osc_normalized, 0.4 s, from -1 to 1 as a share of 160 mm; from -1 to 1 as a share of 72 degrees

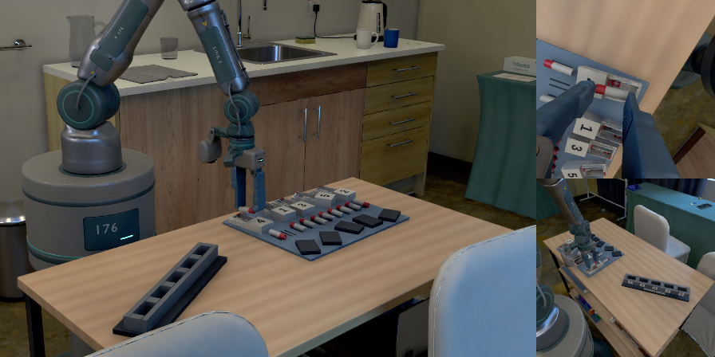R 319 285 59, 2 1 -100, -96 -29 -2, 47. Base. Camera 1773 -577 697, -80 51 -32, 53 84 2

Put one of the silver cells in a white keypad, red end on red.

[-0.071, -0.054, -0.035, 0.004, -0.017, 0.003, 0.00, 0.000, 0.000, 0.000]
